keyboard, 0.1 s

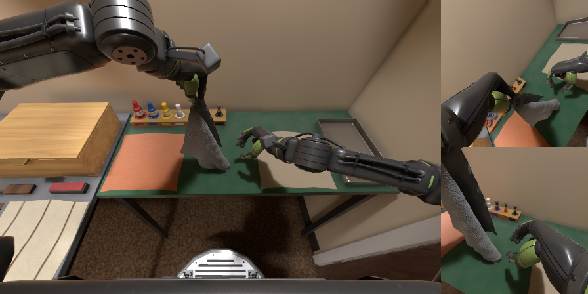R 69 448 338, -55 83 9, -5 -14 99, 26, tips 15 27 124, 23 68 125, 6 69 125, -10 40 65, -21 39 59. L -53 270 342, 2 100 5, -42 5 -91, 0, tips 6 -48 122, 19 -44 123, 6 -45 62, -10 -43 56, -22 -42 51. Base. Head 0 52. Camera 545, 0 79 62, 100 0 0

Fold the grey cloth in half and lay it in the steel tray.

R> a3 r1 w2 e1 j2 z5
